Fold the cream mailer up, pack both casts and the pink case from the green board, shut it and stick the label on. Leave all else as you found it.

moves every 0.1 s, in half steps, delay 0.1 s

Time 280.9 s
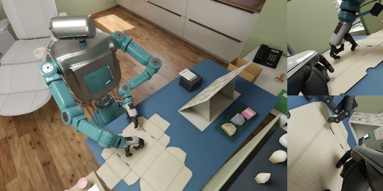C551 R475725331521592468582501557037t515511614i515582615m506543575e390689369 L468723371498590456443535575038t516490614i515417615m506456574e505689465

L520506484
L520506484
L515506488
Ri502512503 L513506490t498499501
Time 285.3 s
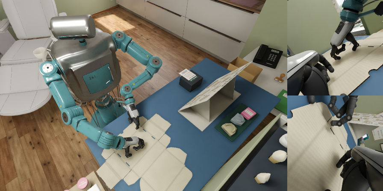C551 R475726331523592468582499557039t515510613i515584615m506543575e390689369 L470723369497590456445535576040t516491614i515417615m506456574e506688465

L519508488
Lt497498500
L515504490t496496500
L515496490
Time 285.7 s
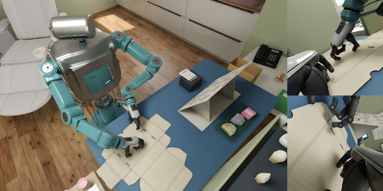C551 R475726331523592468582499557039t515510613i515584615m506543575e390689369 L471723369496590457445534576043t517494615i515417615m506456574e506687466

L515488490t495494499
Rt500499500 L513482490t496493498
L515478490t497492498
Ri504509503 L517478488t498491497
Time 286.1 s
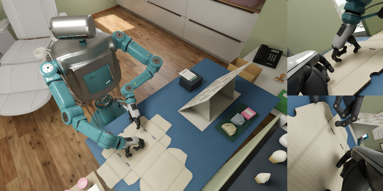C551 R476726330523592468582499557039t515510612i515585615m506543575e390689369 L472720368496590457445534576042t514493616i515417615m506456574e507686465

L518476486e505478493
L518478484t500491497
R496544504i506507504 L516486486t500491497
Lt501492497
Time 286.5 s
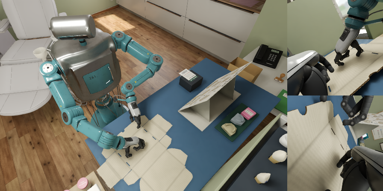C551 R476726330523592468582499557040t515510612i514586615m506543575e390689369 L473715367496590457446535576039t513490614i515417615m506456574e508683465

R496546504 Lt501493497
Rt500500501i506506503
Lt501495498
Rt500501502i506506503 L511496489499496494500
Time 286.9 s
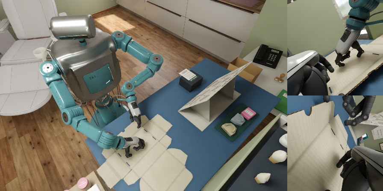C551 R476726330523592468582499557040t515510613i514585616m506543575e390689369 L473715367496590456446535576036t514488613i515417615m506456574e508683465

L512484484497494478500t501496499
Ri507505503 L507480487496494466500t501497500
L490488501499496462500t501497500
Ri507504502 L478506515502498468500
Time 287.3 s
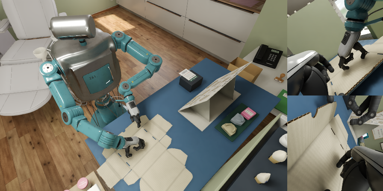C551 R476725330522592468583500556039t515510614i515585616m506543575e390689369 L473712367516588456451546574037t515488613i515417615m506456574e505681460

Rt500500501i506504502 L472526521501498478500t501497501
Ri506503502 L480546516503498488500t500502501e487518491
R495546505 L498550500t500504501e492516497
Ri506502502 L514534480e496508498
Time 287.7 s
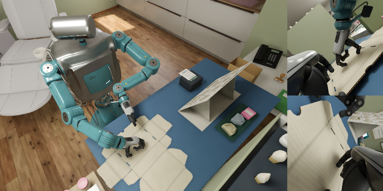C551 R476725330522592467583500556039t515510614i515585615m506543575e390689369 L470719370526586457456551574036t515487614i515417615m506456574e502684457

L521506471e500494496
R495546505i505501502 L522476467
L528458464
L536458464
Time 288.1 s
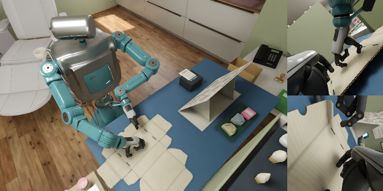C551 R476725330522592467583500556039t515510614i515585615m506543575e390689369 L474716364526587457456550574040t515492614i515417615m506456574e502682456

Ri505500502 L543466457
L551480452t499497500e503478494
L552496449498500500500t499496500e499486494
L551512454492500497500e496502496
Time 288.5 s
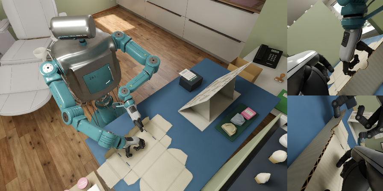C551 R476725330522592467583501556039t515510614i515585615m506543575e390689369 L482711356526586457456550574041t516492615i515417615m506456574e502677455

Ri505499502 L542528461485500492500t498496500
L531532472485500490500t498496499
hold
Rt500500501i505498502 L517518490t499496500
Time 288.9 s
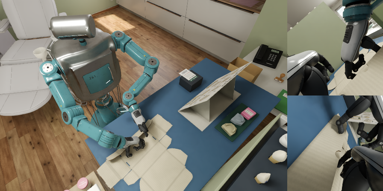C551 R476725331522592467583501556039t514510614i515585615m506543575e390689370 L487713351529582450458558570039t515490614i515417615m506456574e501680455

L517518490498500498500
R494548501
R494548501
Rt502501500 Lt500496500
Ri504498502 L517518488
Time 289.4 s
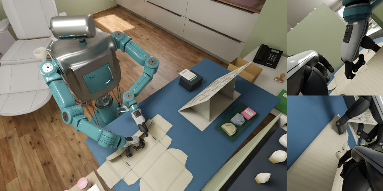C551 R476725331522592467583501556039t514510615i515584615m506543575e390689370 L487713351529582450459558570039t515490614i515417615m506456574e501680455

L519524488
Rt503501500 L518528486
L518532486t500497501
Ri505497502 L520532485t500497502
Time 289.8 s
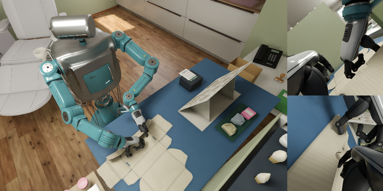C551 R476726331522592467582501557039t514510614i515584615m506543575e391689370 L487714351529582450459558570038t514489613i515417615m506456574e501681455

L520532485
Rt504502500 L520534485t501498503
L520536485
Ri505496502 L522536485t501499504
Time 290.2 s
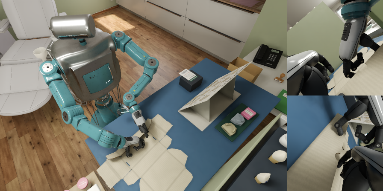C551 R476725331522592467583500557039t514510614i515585615m506543575e391689370 L487715351529582450459557571037t514489612i515417615m506456574e501681454

Rt505501500 L522538485t502499504
R494550501t505501500
hold
Ri505495502 Lt503499504
Rt505501500 L522538485
Lt503498504
Rt505501500 L521532487498498498500t503494495i501505492
L518520496502498500500t502494495i501505493
R494550501i505495502 L512504503504500502500i501504494
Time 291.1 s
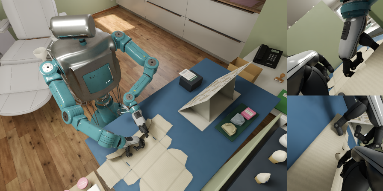C551 R476725331522592467582500557038t515510614i515584615m506543575e390689370 L488716351529583452458556572031t517485608i516421609m506456574e501681455

L503486508504502504500t500496498i501504498
R492550501 L493480513504502504500t499500500i500504500
R492548501 L486486514504500502500i500505500
L478494515504500502500i500505500
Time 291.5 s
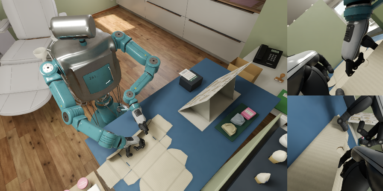C551 R476725331522592467582500557038t516510614i516583615m506543575e391689369 L486712354526585455458552574027t516483607i516425608m506456574e503679456

L474498515i501505500e500496498
Rt503501501 L475502511502498502500i501505500e498496496
L487506506507496505500i501505500
L496512500509494509500i500505500
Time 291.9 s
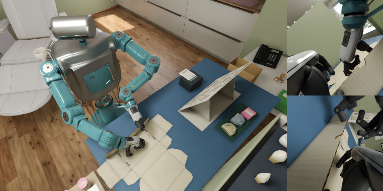C551 R476725331522592467582500557038t516510614i516583615m506543575e391688370 L481711358525587458456549575024t516483607i517432608m506456574e502678455

L500512500511492509500i500505500
Ri504496502 L500512500511492509500i500505500
Ri503497502 L500510500511492509500i501505500
Rt502502501 L500512500511492509500i501505500
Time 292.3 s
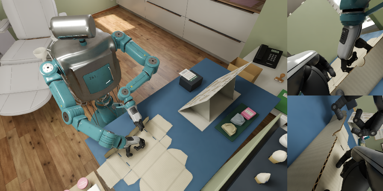C551 R476725331522592467582501557038t516510614i516583615m506543575e391688370 L480713359522591465448541575021t516483607i518437608m506457574e501678453

L500512500513492509500i501505500
L500512500513492509500i500505500
L500512500511492509500i500505500
Rt502503501i503498502 L500512500511492509500i500505500
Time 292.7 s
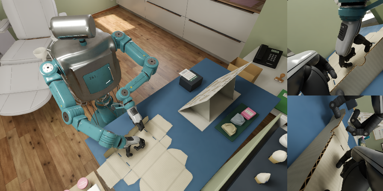C551 R476725331522592467582501557038t516510614i515583615m506543575e391688370 L480715360518595474442531575019t516483607i518443608m506457574e499678451

L498512500511492509500i501506500
L500512500511492509500t500497499i500502499
L500512500511492509500t501491498i501505496m500500499
L500510500511492509500t501495499i500502499m500500501
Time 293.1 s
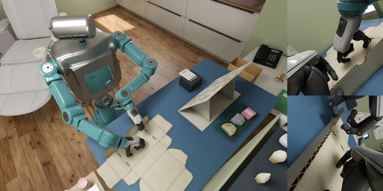C551 R476725331522592467582501557038t515510614i515583615m506543575e391688370 L479717361513598483436522573013t516480606i519447607m506457574e497678449

L500510500511492509500t500499500i500501500m500500501e493492489
L500512500511492509500t500496499i501504498m500500499
Ri503499502 L500512500513492509500t501488497i503512493m500500497
L500510500511494507500t501499500i500500501m500499500
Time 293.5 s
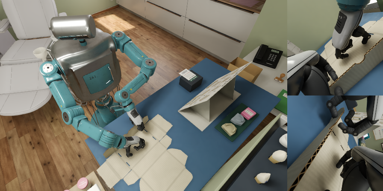C551 R476725331522592467582501557038t515510614i515583615m506543575e391689370 L478719362508599491430511571004t517474605i520453605m506457573e495677447

L502506498t501500500i499498502m500500501
Rt502503501 L504506498t501496499i500501500m500499500
Lt501484495i502510493m500500497
Lt501482494i503514490
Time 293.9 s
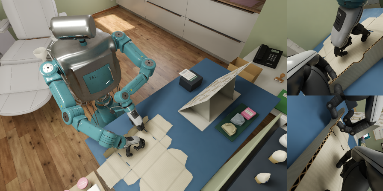C551 R476725331522592467582501557038t515510614i515583615m506543575e391689370 L478719363506600493429509570000t518469605i520454605m506456572e495677447

R492546499 Lt502485494m500500497
R492540499t503503501i504499503 L499502494502502504500t502486493i503514490m500500497
R492536501 L497500492504502504500i503514488m500500497
R492530501 Lm500500497
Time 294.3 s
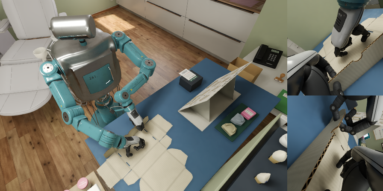C551 R476725331521592468582501557038t515510615i515583615m506543575e391689369 L478718362505600495430507571000t517466607i520452607m506456568e494676446

R492524501 L495502493i504515487m500500497
R494520501t502503500i504500502
R494510501i504500501 L496502498m500500497
R492486497t499499500 L499504512500494500500
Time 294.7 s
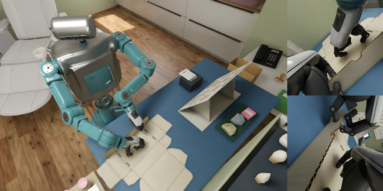C551 R476725331520593468582502557035t517513615i516583616m506543575e390688369 L477718362505600495430507571000t517466607i520452607m506456565e494676446

R489456493t498497499 L502508530498486498500
R491430489i499500499 L501506540500484498500m500499498
R491426489i497500498 L499506540502484500500
R491428489 L498504536502484502500
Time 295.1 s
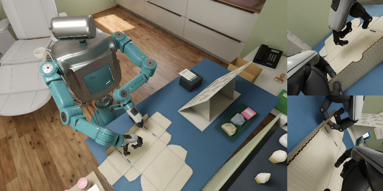C551 R473713329519593468582504557038t516511614i517583616m506543575e390683367 L477718369506600495423508564000t517466607i520452607m506455563e496678448

R491434493i498500499 L496504537502484502500
R500458514500494500500 L496502537502484502500
R508486535500490500500 L496502535502484502500e505500505
R514502547500486500500 L499502522
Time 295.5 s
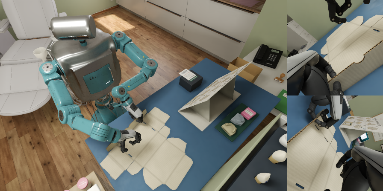C551 R473704332520593468580504560038t516510614i515583615m506543575e391680366 L476718376506600496416507555000t517466607i520452607m506455562e497679450

R514504549502486500500
R514502551502486500500
R512502547500488500500
R508502529500492502500
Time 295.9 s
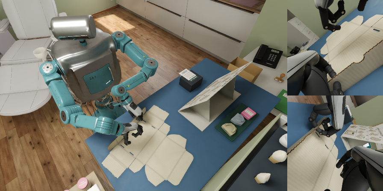C551 R476704342523593470574503568038t516510614i515583615m506543575e391683368 L476718377506600496416507554000t517466607i520452607m506455562e498679450

hold
hold
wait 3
L498500500
L496500502
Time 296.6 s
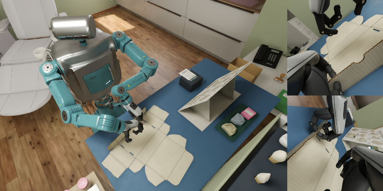C551 R476704343523593471573504569038t516510614i515583615m506543575e392683368 L476718377506600496416507554000t517466607i520452607m506455562e498679450

L496500502
hold
hold
L500500500500504500500t501491495i502511491
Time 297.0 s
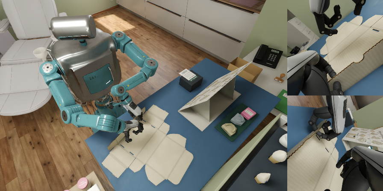C551 R477704343523593471573504569038t516510614i515583615m506543575e392683368 L476718378506600496416507553000t517466607i520452607m506455562e498679450

L500498500500508500500t501497499i501504498
L500498500500510500500t500501500i500499500
L500494502500512500500t500502500
L502476504t500503500i499498501
